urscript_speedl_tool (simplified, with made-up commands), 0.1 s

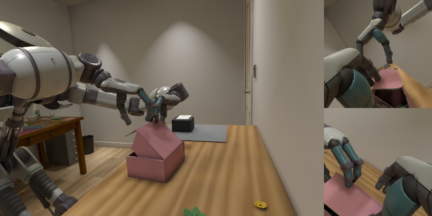R -97 146 725, 23 97 0, 95 -22 -23, 61, tips 22 17 153, 30 99 155, 6 99 155. L -32 191 829, -25 78 -58, 32 63 71, 57, tips 21 -20 153, 31 -99 155, 6 -97 155. Base. Camera 351, -1 16 99, 100 6 0

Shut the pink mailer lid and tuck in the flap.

right: speedl(in_tool([0.031, -0.004, 0.006, 0.24, -0.25, 0.58]), a=5)
right: rq_move(123)
right: set_thumb([0.000, 0.000, 0.000])
right: set_index([0.000, 0.000, 0.000])
right: set_middle([0.000, 0.000, 0.000])
left: speedl(in_tool([0.000, 0.000, 0.000, 0.00, 0.00, 0.00]), a=5)
left: rq_move(165)
left: set_thumb([0.000, 0.000, 0.000])
left: set_index([0.000, 0.000, 0.000])
left: set_middle([0.000, 0.000, 0.000])
set_base([0.000, 0.000, 0.00])
